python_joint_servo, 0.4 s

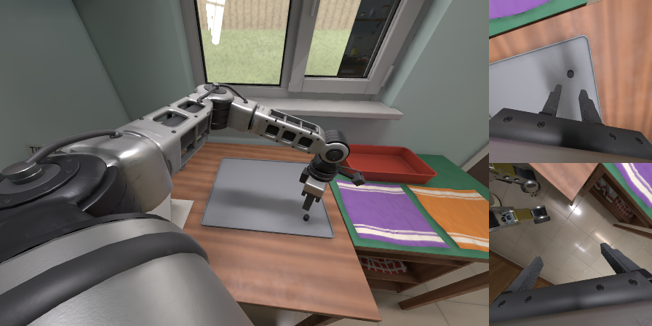R joints 136 62 -122 127 -68 86 -31, 330 -240 1075, 0 0 -100, 100 0 0, 110. L joints 88 33 -103 93 87 -76 161, 465 139 898, 0 1 -100, -98 -18 0, 34. Torso joints 437. Base. Head 45 40. Camera 100 60 1320, 54 54 -64, 71 -71 0
right.servo_j([2.378, 1.082, -2.128, 2.225, -1.187, 1.499, -0.546])
right.gripper.move(0.110)
left.servo_j([1.537, 0.582, -1.800, 1.626, 1.524, -1.332, 2.809])
left.gripper.move(0.034)
torso.move(0.437)
base.move(0.000, 0.000, 0.000)
head.move(0.785, 0.699)

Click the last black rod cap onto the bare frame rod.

right.servo_j([2.375, 1.083, -2.130, 2.227, -1.190, 1.496, -0.545])
left.servo_j([1.496, 0.530, -1.823, 1.571, 1.496, -1.278, 2.829])
torso.move(0.438)
base.move(0.000, 0.000, -0.001)
